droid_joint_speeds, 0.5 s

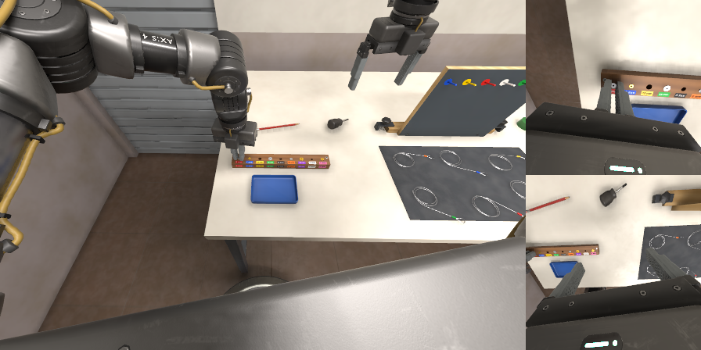R joints -42 144 51 94 -81 36 138, 522 -358 238, 0 0 -100, 0 -100 0, 110. L joints 108 -5 -117 84 -63 21 160, 524 -9 36, 0 0 -100, -34 -94 0, 9. Torso joints 615. Camera 122 -13 500, 56 -10 -82, -17 -98 0

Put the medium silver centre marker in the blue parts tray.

[0.00, 0.00, 0.00, 0.00, 0.00, 0.00, 0.00, 0.00, 0.06, 0.01, 0.04, 0.02, -0.04, 0.05, 0.00, 1.00, 0.000]
